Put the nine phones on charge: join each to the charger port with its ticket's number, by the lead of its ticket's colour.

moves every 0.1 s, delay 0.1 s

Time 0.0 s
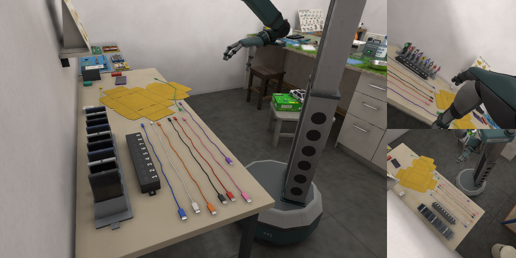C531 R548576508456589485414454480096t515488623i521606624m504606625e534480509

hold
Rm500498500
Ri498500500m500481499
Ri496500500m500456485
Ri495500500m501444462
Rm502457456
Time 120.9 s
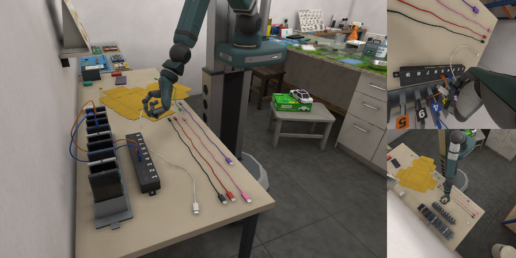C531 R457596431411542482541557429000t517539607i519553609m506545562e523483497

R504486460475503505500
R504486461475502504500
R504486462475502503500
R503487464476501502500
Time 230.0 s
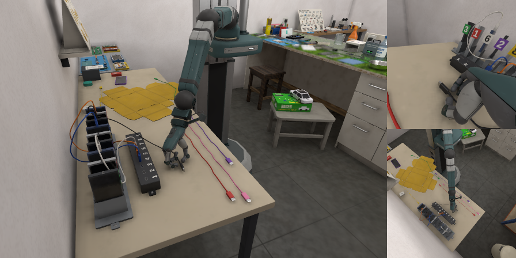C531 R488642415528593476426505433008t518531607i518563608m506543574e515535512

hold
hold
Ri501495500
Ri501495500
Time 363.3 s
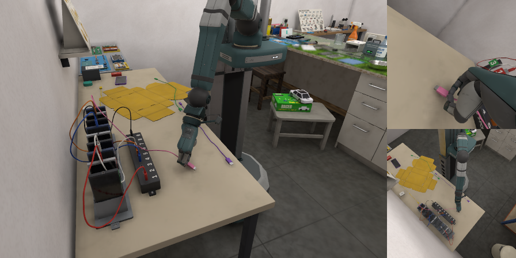C531 R493637412488599503467499405000t518538607i519552609m506544567e526508477

R500499500
Rt505529475i507473473m500500497
R500498500
R500496500
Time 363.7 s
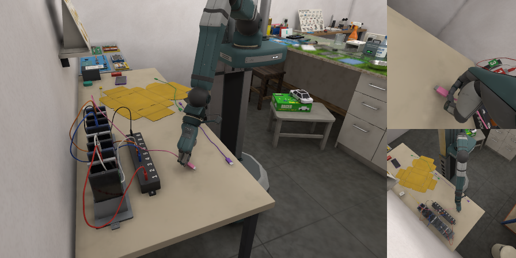C531 R493637412488599503467499405000t518538607i519553609m507544564e526508477

R500492500
R500488500
R501483500499498502500
R501478499499493507500
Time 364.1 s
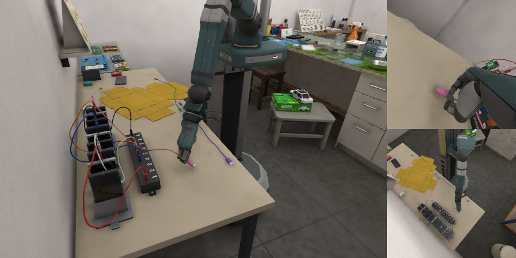C531 R493632412487599502468498405000t518538607i519553609m507544563e527504478

R501472498499488512500
R502468497499484516500
R502468497498483518500
R501470496498483519500
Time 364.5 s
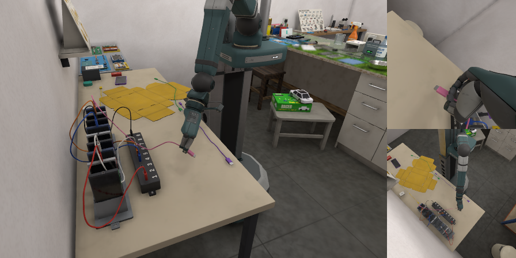C531 R493621410469595496488492401000t518538607i519553609m507544563e529497481

R501473495499483520500
R501476495499484521500
R500479494499485521500
R500481493499486522500
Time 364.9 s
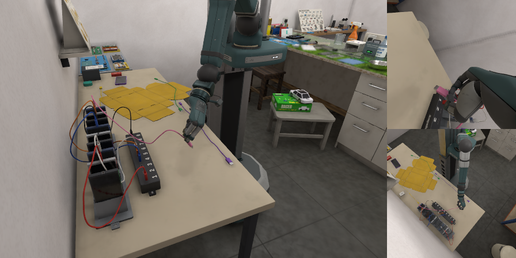C531 R493609408444581483515489402000t518538607i519553609m507544563e533490484

R500483494499486522500
R499484494499487523500
R499485493499488523500
R499486493499490522500
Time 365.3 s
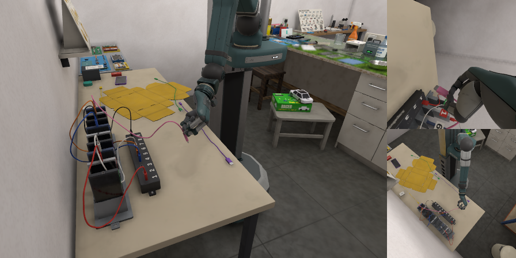C531 R492599404424555466539498408000t518538607i519553609m507544563e535489484

R499488494499492519500
R499491496500494515500
R499494498500496510500
R500497499
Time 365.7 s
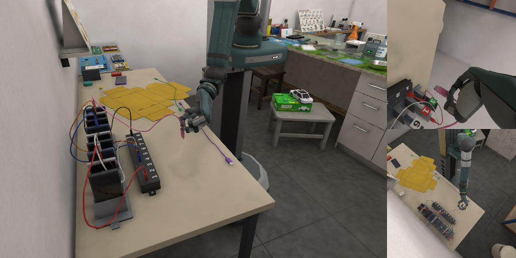C531 R491595402417538459547507412000t518538607i519553609m507544563e535490483

hold
hold
hold
hold
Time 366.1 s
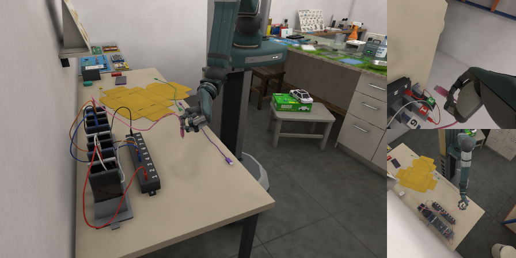C531 R491594401417536458547508412000t518538607i519553609m507544563e535490483

B498500500
B491500500
B479500500
B465500500
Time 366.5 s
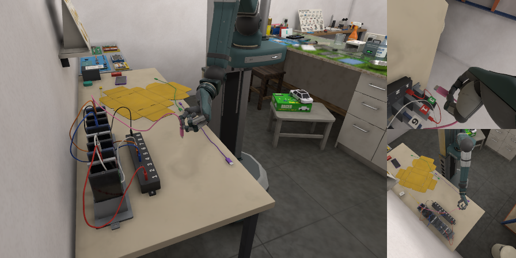C531 R490595403417536458547508412000t518538607i519553609m507544563e535490484

B453500500
B445500500
B440500500
B437500500
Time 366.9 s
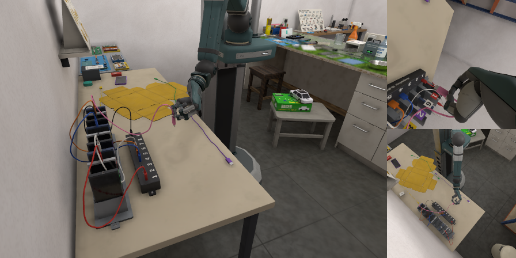C531 R481594426417536458547508412000t518538607i519553609m507544563e525490508

B438500500
B442500500
B450500500
B459500500
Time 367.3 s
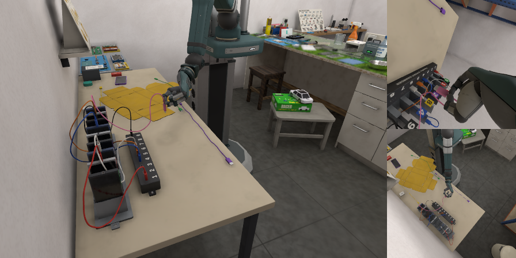C531 R471594450417536458547507412000t518538607i519553609m507544563e515490531

B471500500
B484500500
hold
hold
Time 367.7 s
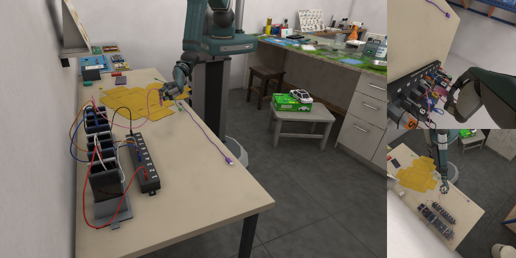C531 R468594457417536458547507412000t518538607i519553609m507544563e512490538

hold
hold
hold
hold
